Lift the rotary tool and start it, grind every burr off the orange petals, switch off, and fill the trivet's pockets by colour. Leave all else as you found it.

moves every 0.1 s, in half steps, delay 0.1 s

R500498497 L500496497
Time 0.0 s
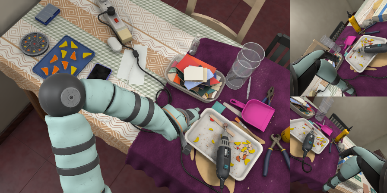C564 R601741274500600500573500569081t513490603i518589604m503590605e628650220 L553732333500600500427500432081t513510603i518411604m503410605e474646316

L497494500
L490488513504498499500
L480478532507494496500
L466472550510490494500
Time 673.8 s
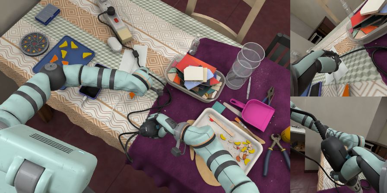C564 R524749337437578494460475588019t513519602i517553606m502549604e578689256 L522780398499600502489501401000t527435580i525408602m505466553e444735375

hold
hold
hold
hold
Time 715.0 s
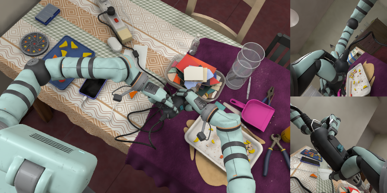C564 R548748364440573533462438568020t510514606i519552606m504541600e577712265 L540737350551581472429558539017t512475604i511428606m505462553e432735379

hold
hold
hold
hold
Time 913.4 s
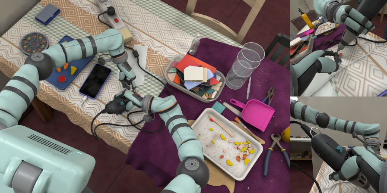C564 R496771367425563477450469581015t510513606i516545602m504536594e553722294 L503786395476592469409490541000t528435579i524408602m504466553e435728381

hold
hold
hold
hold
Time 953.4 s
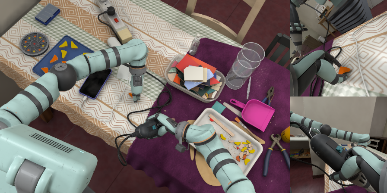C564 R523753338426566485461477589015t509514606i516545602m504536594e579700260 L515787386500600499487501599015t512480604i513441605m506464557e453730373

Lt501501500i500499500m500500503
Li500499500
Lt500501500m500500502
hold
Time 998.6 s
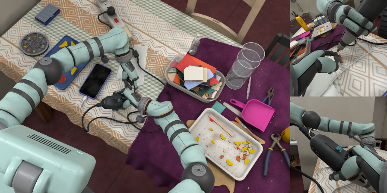C564 R494770371420560491468470590015t509514606i516545602m504536593e557724291 L505786396473592472414490550000t527434579i524408602m504467554e442731378

hold
hold
hold
hold
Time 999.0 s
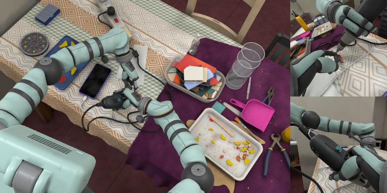C564 R494770371420560491468470590015t509514606i516545602m504536593e557724291 L505786396473592472414490550000t527434579i524408602m504467554e442731378

hold
hold
hold
hold
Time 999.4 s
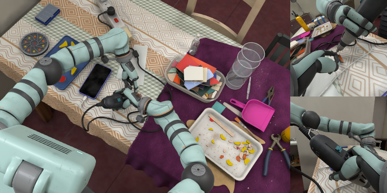C564 R494770371420560491468470590015t509514606i516545602m504536593e557724291 L505786396473592472414490550000t527434579i524408602m504467554e442731378

hold
hold
Li494508502
hold
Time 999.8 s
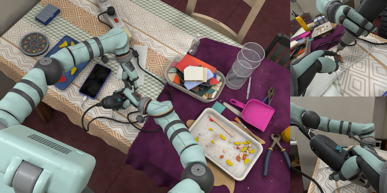C564 R494770371420560491468470590015t509514606i516545602m504536593e557724291 L505786396473592472414490550000t527434579i524408602m504467554e442731378

hold
hold
R502496499500498500500
R503496497
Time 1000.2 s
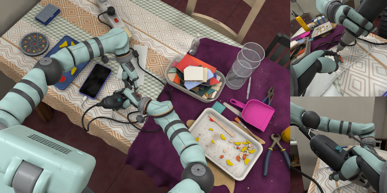C564 R494770371420560491468470590015t509514606i516545602m504536593e556724291 L505786396473592472414490550000t527434579i524408602m504467554e442731378

R503496497500496500500 Li495509502
hold
R503494497500496500500
R503496497500496500500
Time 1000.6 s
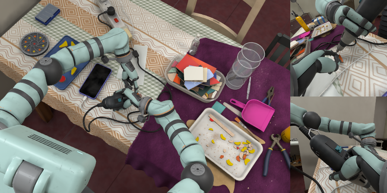C564 R494770371420559490466470589015t509514606i516545602m504536593e556724291 L505786396473592472414490550000t527434579i524408601m504467554e442731378

R502496496500496500500 Li495508503
R502496496502496499500
R503496497502496499500
R503496497500496500500 Li494510503
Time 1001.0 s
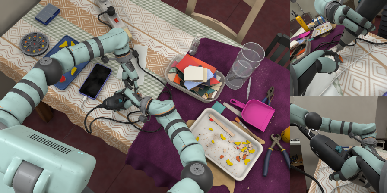C564 R495770370420559488464469588015t509514606i516545602m504536593e556724291 L505786396473592472414490550000t527434579i524408601m504467554e442731378

Li494509503
R503494497500496500500
hold
R503496497499496498500
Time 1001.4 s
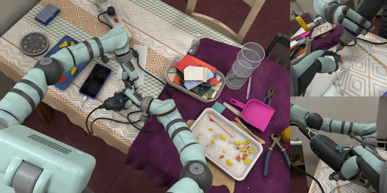C564 R496770370421559486462469587015t509514606i516545602m504536593e555724292 L505786396473592472414490550000t527434579i524408602m504467554e442731378

R502496496499496498500
R503496497500496500500 Li495509503
R502496499
hold
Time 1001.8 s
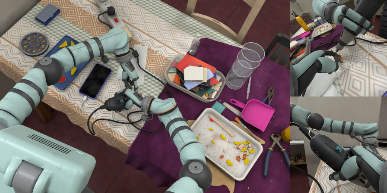C564 R496770369421559484460470586015t509514606i516545602m504536593e555724292 L505786396473592472414490550000t527434579i524408602m504467554e442731378

hold
hold
hold
hold
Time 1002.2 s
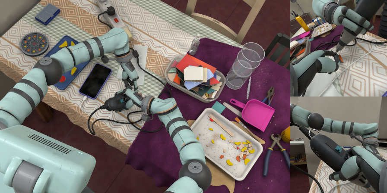C564 R496770369421559484459470586015t509514606i516545602m504536593e555724292 L505786396473592472414490550000t527434579i524408602m504467554e442731378

R502496499
hold
R502496499500498500500
hold
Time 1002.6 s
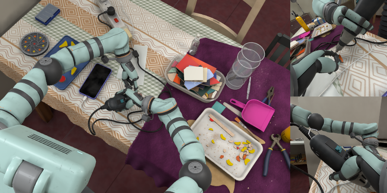C564 R496770369421559484459470586015t509514606i516545602m504536593e555724292 L505786396473592472414490550000t527434579i524408602m504467554e442731378

hold
hold
hold
R502496499502498499500
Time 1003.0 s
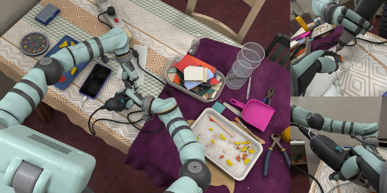C564 R496770369421559483459470586015t509514606i516545602m504536593e555724293 L505786396473592472414490550000t527434579i524408602m504467554e442731378

hold
R502496499500498500500
hold
hold
